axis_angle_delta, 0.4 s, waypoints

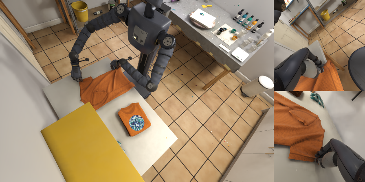R 610 -215 21, 3 4 -100, 66 75 5, 0, tips 16 39 125, 22 51 126, 4 48 126, -12 47 121, -27 50 110. L 284 -93 25, 0 -2 -100, 12 99 -2, 0, tips 15 -36 125, 21 -50 126, 8 -50 126, -13 -47 122, -28 -49 109. Base. Camera 812 458 1040, -42 -21 -89, -65 75 13

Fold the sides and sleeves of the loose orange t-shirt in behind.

right position: -0.3 -0.3 0.4; rotation: -0.71 -0.70 0.00 1.4; gripper: 0.0; thumb: 0.5 4.0 -2.3; index: -0.4 -2.4 -1.2; middle: 0.1 -1.2 -0.7; ring: 0.0 0.0 0.0; little: 0.0 0.0 0.0
left position: 0.0 0.0 0.1; thumb: 0.5 -3.9 -2.2; index: -0.2 2.3 -1.1; middle: -0.4 1.2 -0.7; ring: 0.0 0.0 0.0; little: 0.0 0.0 0.0
base: 0.0 0.0 -0.1
